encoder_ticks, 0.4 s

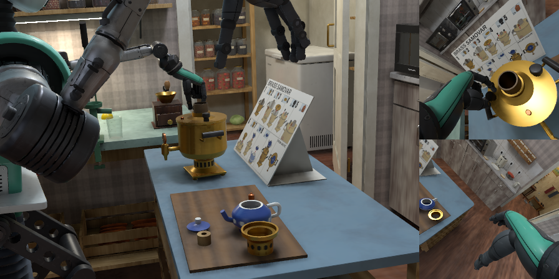R joints 0 82 57 106 89 -104 10, 366 -470 467, 1 0 -100, 100 1 1, 96, tips 15 -12 123, 21 106 124, 4 106 125, -13 107 122, -28 104 102. L joints 77 63 -64 76 76 -60 5, 620 409 219, 0 1 -100, -99 12 0, 2, tips 0 -36 125, 30 -62 125, 7 -44 70, -10 -42 62, -21 -41 56. Torso joints 264. Base. Camera -4 -1128 546, 39 88 -26, 91 -41 -5
2044,2984,2694,3259,3056,866,2162,96,15,-12,123,21,106,124,4,106,125,-13,107,122,-28,104,102,2920,2762,1321,2917,2914,1368,2105,2,0,-36,125,30,-62,125,7,-44,70,-10,-42,62,-21,-41,56,264,0,0,2048

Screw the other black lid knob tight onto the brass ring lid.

2044,2984,2694,3259,3056,867,2162,96,15,-12,123,21,106,124,4,106,125,-13,107,122,-28,104,102,2919,2761,1321,2916,2914,1369,2104,15,16,-27,124,15,-70,125,7,-44,70,-10,-42,61,-22,-41,56,264,0,0,2048
